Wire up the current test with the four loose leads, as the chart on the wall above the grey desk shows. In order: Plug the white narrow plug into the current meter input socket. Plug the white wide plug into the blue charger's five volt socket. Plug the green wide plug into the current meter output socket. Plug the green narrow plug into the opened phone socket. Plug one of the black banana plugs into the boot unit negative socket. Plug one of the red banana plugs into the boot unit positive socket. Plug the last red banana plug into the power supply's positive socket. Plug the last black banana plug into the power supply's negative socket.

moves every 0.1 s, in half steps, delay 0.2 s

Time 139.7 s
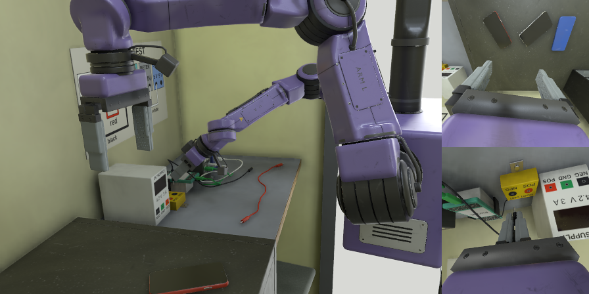C517 R461606529431568523469500405008e571540550 L460546393500600500453500412094e542494410

R500512500
R500522500
R500530500
R500528500
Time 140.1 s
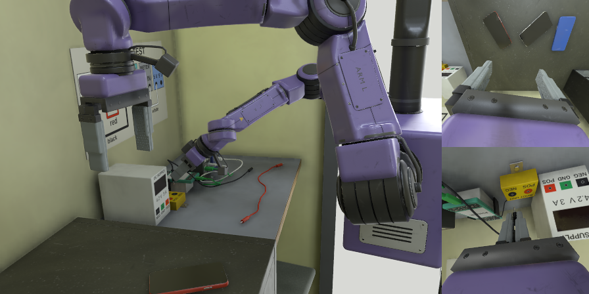C517 R461607529431568522469500405008e571541550 L460546393500600500453500412094e542494410

R500526500
R502522500
R500516502
R500512502
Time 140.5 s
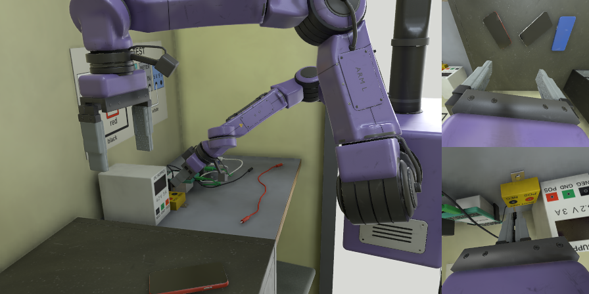C517 R461612529431569522469500405008e570543550 L460546393500600500453500412094e542494410

R500510500
R500510500
hold
hold
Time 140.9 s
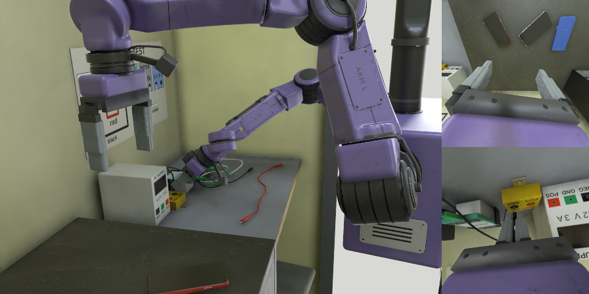C517 R461614529431568523469500405008e569544550 L460546393500600500453500412094e542494410

hold
hold
R502508500
R502512500
R500516500
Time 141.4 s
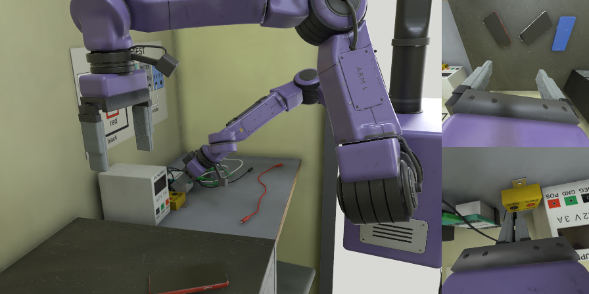C517 R461614529430568523469500405008e569544550 L460546393500600500453500412094e542494410

R500520500499500496500
R500524500
R500526500497500495500
R500530500
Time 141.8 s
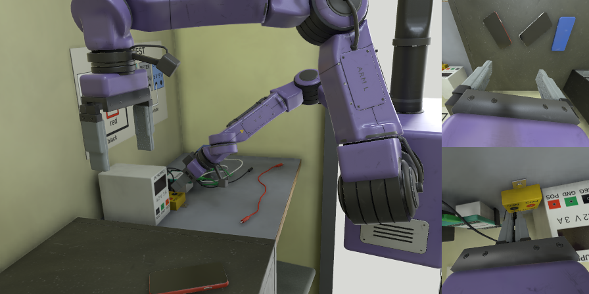C517 R461615529430567523469500405008e569545549 L461546393500600500453500412094e542494410

R500528500
R500532500
R500534500498500492500
hold
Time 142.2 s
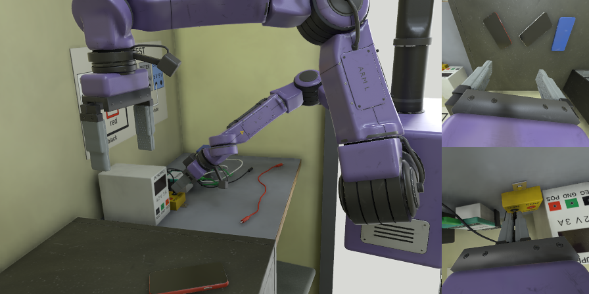C517 R461616529429567523469500405008e569546549 L461546393500600500453500412094e542494410

R500534500
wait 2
R500538502496498489500
R498542502493498487500
R498546502
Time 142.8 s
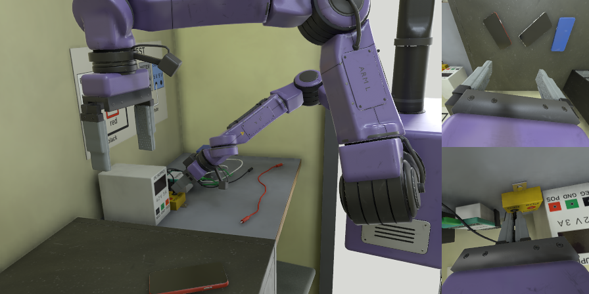C517 R461616529429567523469500405008e568545549 L461546393500600500453500412094e542494410

R498550502493500487500
R498550502495500487500
hold
R500542502
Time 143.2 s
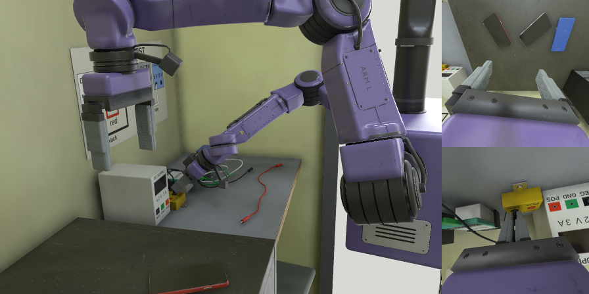C517 R461616529430568522470499405008e568546549 L461545393499600500453500412094e542494410

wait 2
R500546502
hold
R500526500499500494500
R500504500500500498510e503500504
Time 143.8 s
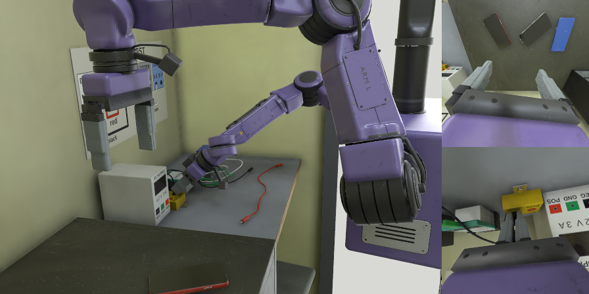C517 R461617529430568522470499405008e568546549 L461546393500600500453500412094e542494410

R500500500500500498509e503500504
hold
R500496500
R507494496
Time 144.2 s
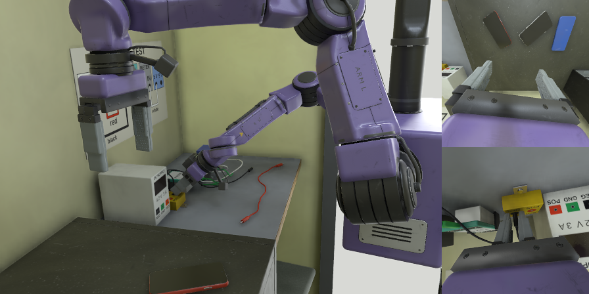C517 R461617529430568522470500405017e569546550 L460546394500600500453500412094e542494410

R525484491
R550474486
R575458478
R590448473500504498507
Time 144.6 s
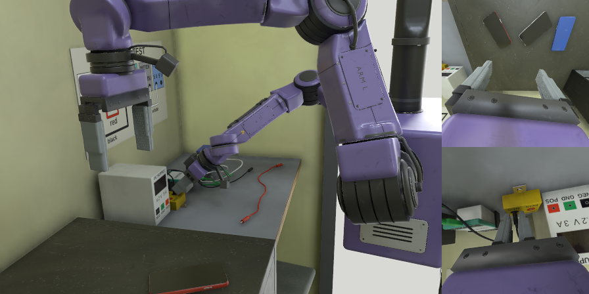C517 R463616528430568522470500405017e569545550 L460546393500600500453500412094e542494410

R583448477495522485500e533450503
R570458481488542470500
R557474480479554457500
R554486473474560454500
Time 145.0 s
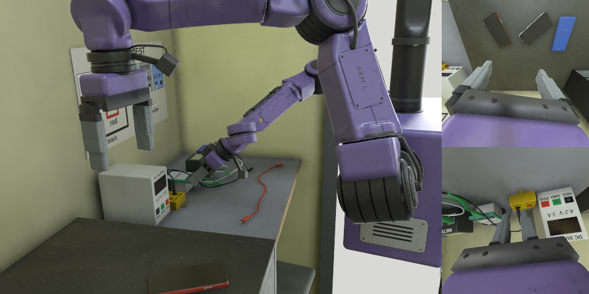C517 R479606524438574527459499409024e578535553 L461546394500600500453500412094e542494410

R556494464469562457500
R559498459465562460500
R560500455462562463500
R558502455459562468500
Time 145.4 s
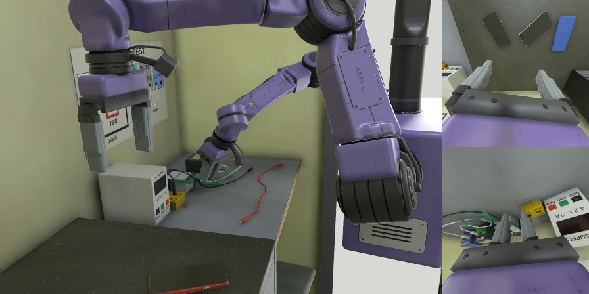C517 R488605519470591529429499429024e573531547 L460546393500600500453500412094e542494410

R553502452455562472500
R551502453452562475500
R551500453451564480500
R549502451450562486500
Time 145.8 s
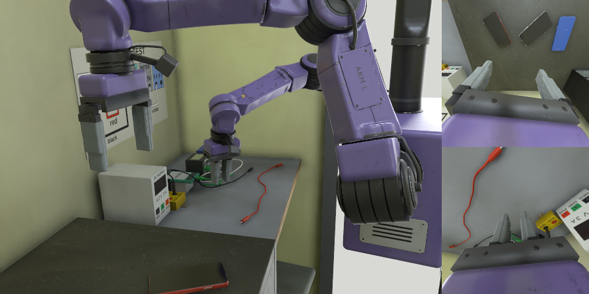C517 R497605512492599513410499457024e571532546 L460546393500600500453500412094e542494410

R547502449449562490500
R543504450448562496500
R539508453447562501500
R535512454448562505500
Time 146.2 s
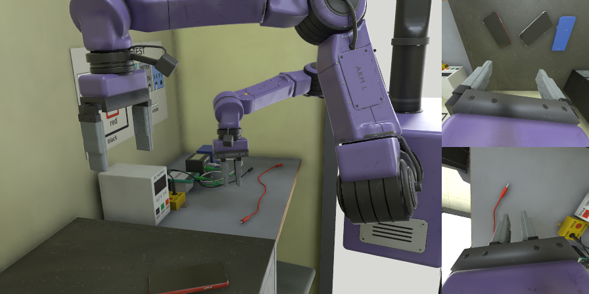C517 R506605503500599484400499494024e576539553 L460546393500600500453500412094e542494410

R528520459449560511500
R521526465452560514500
R513530475457556517500
R505534483463548518500
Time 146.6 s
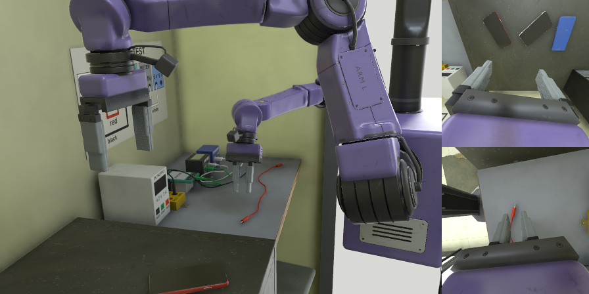C517 R511608495485589457405499531024e588550563 L460546393500600500453500412094e542494410

R500536490471536516500
R497536495480526512500
R498526498
hold
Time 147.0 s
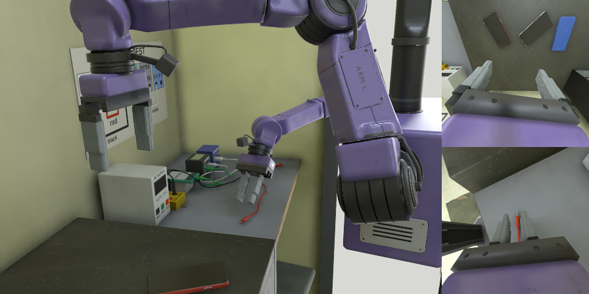C517 R512614492461574445418500558024e603561567 L460546393500600500453500412094e542494410

hold
hold
R502514502
R502526502
R502536502
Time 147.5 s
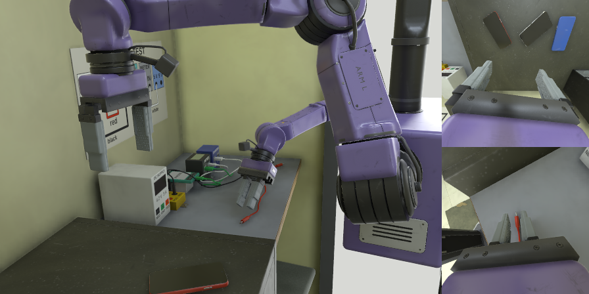C517 R512616492459573445420500560024e604562568 L460546393500600500453500412094e542494410

R502534500
R500528500
R500524500
R500516502
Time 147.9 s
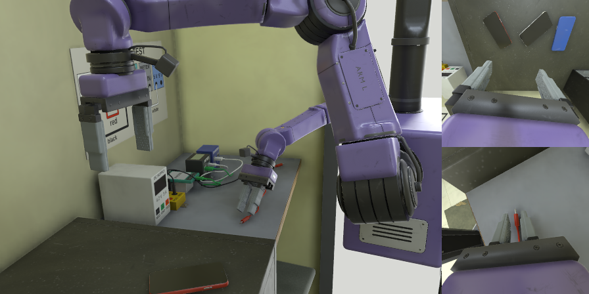C517 R512621493459573445420500560024e603564568 L460546393500600500453500412094e542494410

R500512502
hold
hold
hold
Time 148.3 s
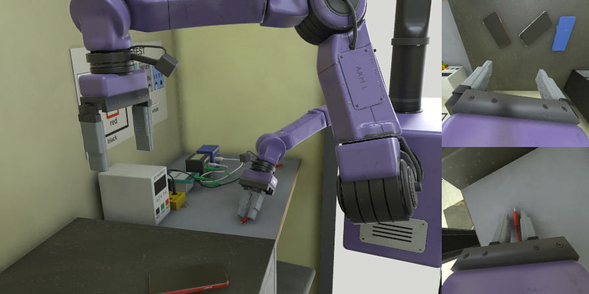C517 R512625493459573445420500560024e603565567 L460546393500600500453500412094e542494410

R500500500500500500476
hold
hold
hold
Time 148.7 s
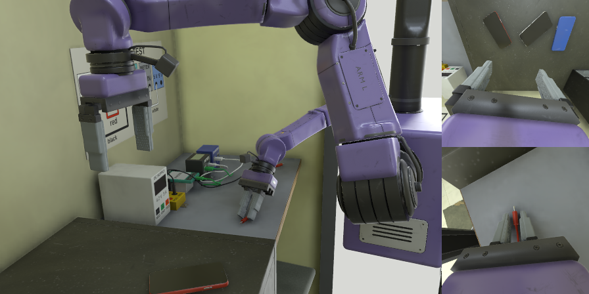C517 R512625493459573445420500560009e603565567 L460546393500600500453500412094e542494410

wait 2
R502478500504494497500
R502456500509486494500
R506440501520468488500
R509442502531452483500
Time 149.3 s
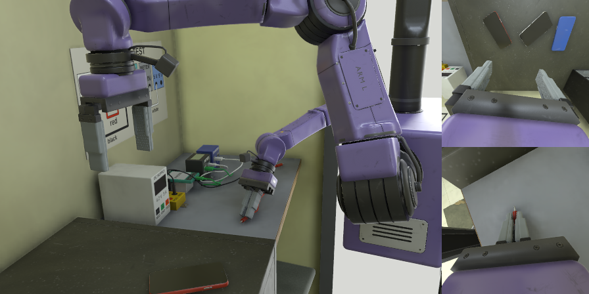C517 R513623493461574445419500558008e603565567 L460546393500600500453500412094e542494410

R502448508541440481500
R491456516545436482500e409442466
R475470526549434488500e405438454
R462484534549434492500e407440446
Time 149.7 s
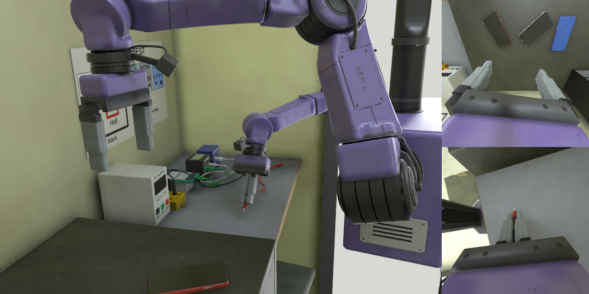C517 R513613494486588455404499528008e590554564 L460546393500600500453500412094e542494410

R451492539551434498500
R445494542549436502500
R441496543549436508500
R440496543548436515500
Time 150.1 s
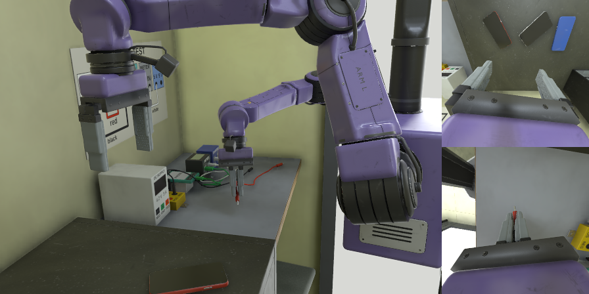C517 R507610500501598478400500492008e578546557 L460546393500600500453500412094e542494410

R437496542547434519500
R435494540546434523500
R434494538543434528500
R432494537539434531500
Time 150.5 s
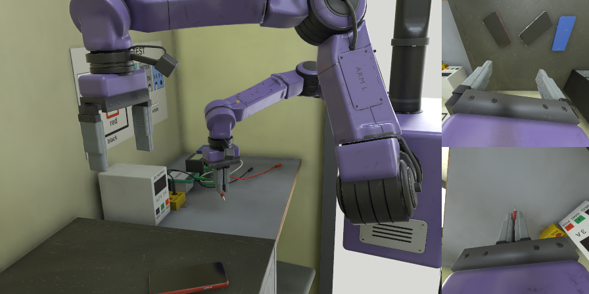C517 R494610508494599510414500450008e568536545 L460546393500600500453500412094e542494410

R431492533536434535500
R429492533532434538500
R430490529527436541500
R432490526521436543500
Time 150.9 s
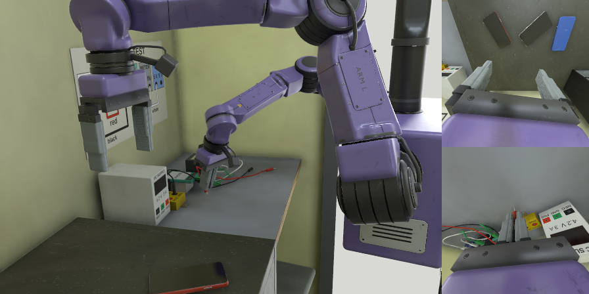C517 R482608514468591525440500420008e568534544 L460546393500600500453500412094e542494410

R437490521517440541500
R444492518512446538500
R453494512507454533500
R463494508504464528500
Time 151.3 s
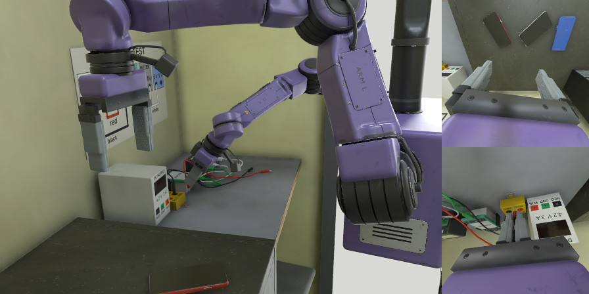C517 R472607518442579519469501405008e571536548 L460546393500600500453500412094e542494410

R478496504502476518500
hold
hold
hold
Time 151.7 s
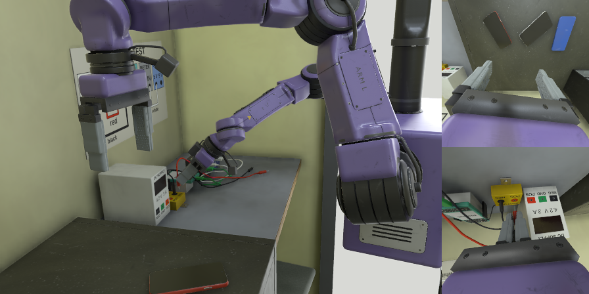C517 R466606520428569508490501401008e575541553 L460546394500600500453500412094e542494410

hold
hold
hold
hold
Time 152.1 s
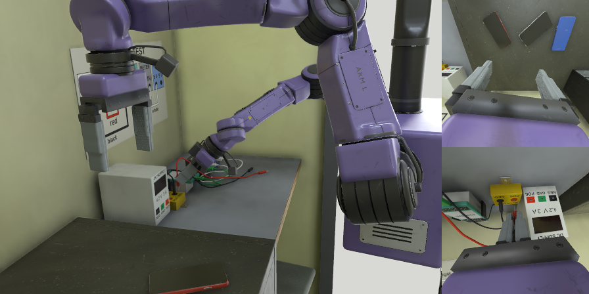C517 R466606520427568508490500401008e575541553 L460546393500600500453500412094e542494410

R500500500
hold
hold
hold
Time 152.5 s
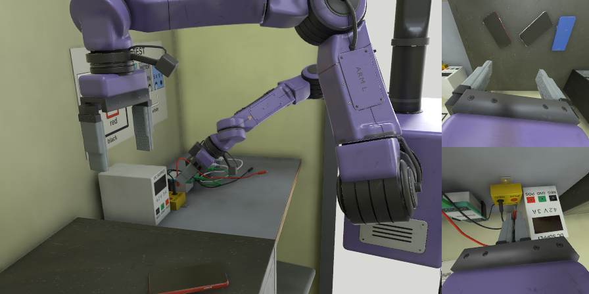C517 R466606520427568508490500401008e575541553 L460546393500600500453500412094e542494410

hold
hold
hold
hold
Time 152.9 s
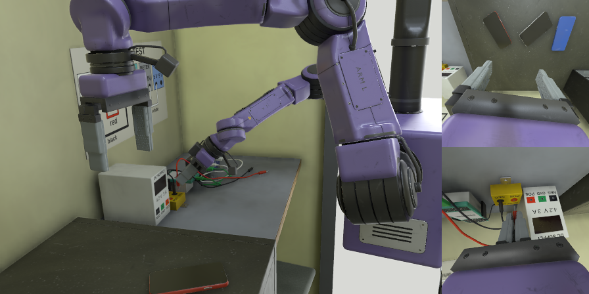C517 R466606520427568508490500401008e575541553 L460546393500600500453500412094e542494410

hold
hold
hold
hold
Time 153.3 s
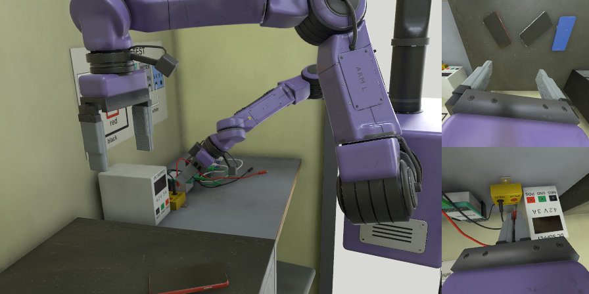C517 R466606520427568508490500401008e575541553 L460546393500600500453500412094e542494410

hold
hold
hold
hold
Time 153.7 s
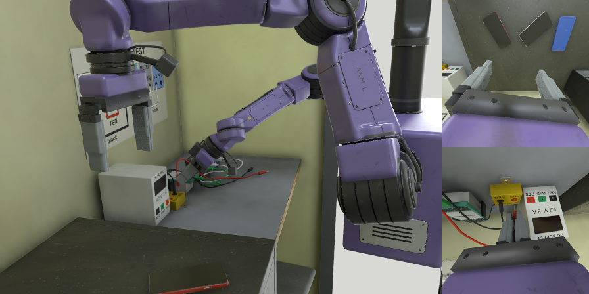C517 R466606520427568508490500401008e575541553 L460546393500600500453500412094e542494410

hold
R498500500
R488502502
R476506503
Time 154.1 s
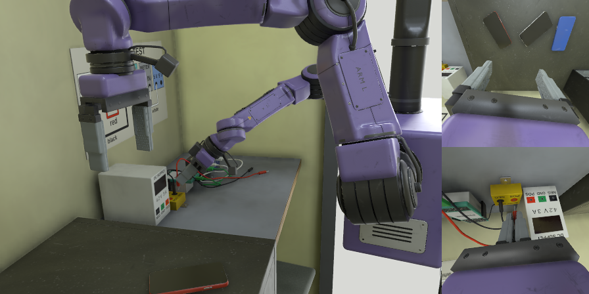C517 R466606520427568508490500401008e575541553 L460546393500600500453500412094e542494410

R466512505
R464518503498500502500
R472524504
R482526502e485522495
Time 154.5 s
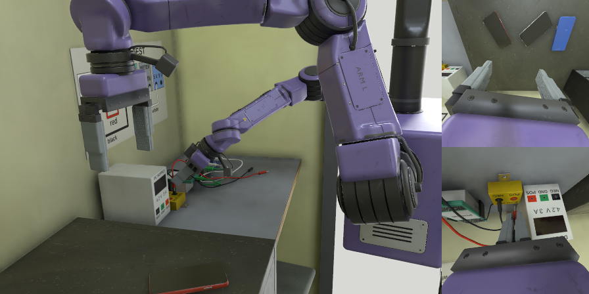C517 R461607520427568507490500401008e572543551 L460546393500600500453500412094e542494410

R492522502e489520498
R496520501e494514499
R500516500e496512501
R500514500
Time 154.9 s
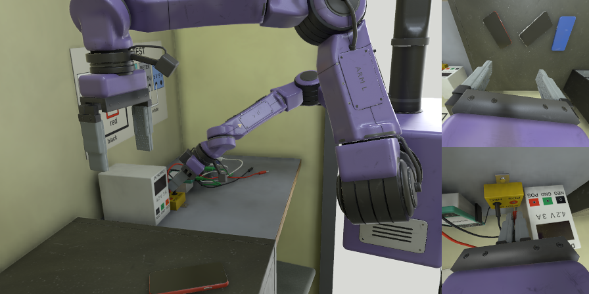C517 R458611521427568507490499401008e570546551 L460546393500600500453500412094e542494410

R500510500
R500508500
hold
R500506500
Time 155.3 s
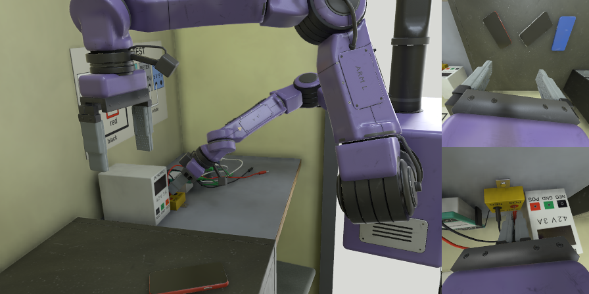C517 R458614521427568507490499401008e569547551 L460546393500600500453500412094e542494410

hold
hold
hold
hold
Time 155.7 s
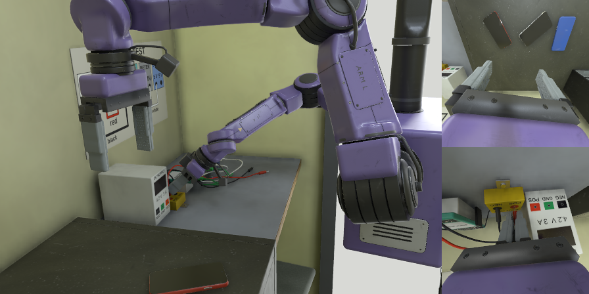C517 R458614521426567507490500401008e569548551 L460546393500600500453500412094e542494410

R500510500
R500514500499500496500
R500520500
R500524500
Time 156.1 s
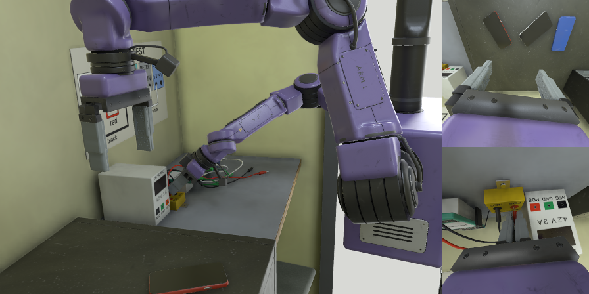C517 R458614521426567507490500401008e569548551 L460546393500600500453500412094e542494410

R500528500501500494500
R498530500
R498530500
R498536500
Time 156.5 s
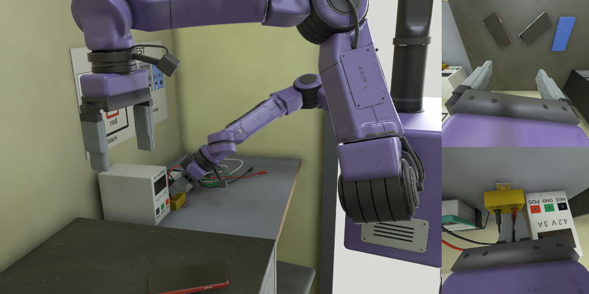C517 R458615521427568508490500401008e569548550 L461546393500600500453500412094e542494410

R498540502498502492500
R498544502498500490500
hold
hold
